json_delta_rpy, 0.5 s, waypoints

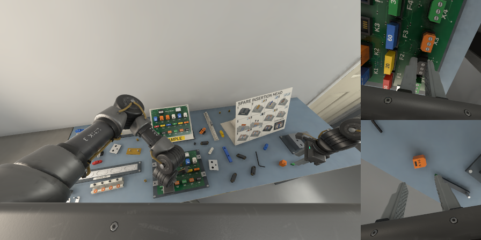R 355 -617 117, 0 0 -100, 84 -54 0, 45. L 247 56 45, 0 0 -100, -98 -18 0, 14. Base. Head 0 52. Camera 126 0 738, 62 0 -79, 0 -100 0

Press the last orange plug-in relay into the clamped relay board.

{"right": {"position": {"x": -0.5, "y": 0.1, "z": -0.1}}, "left": {"position": {"x": 0.0, "y": -0.7, "z": 5.4}, "rotation": {"roll": 0.5, "pitch": -0.1, "yaw": 0.0}, "grip": 0.26}}
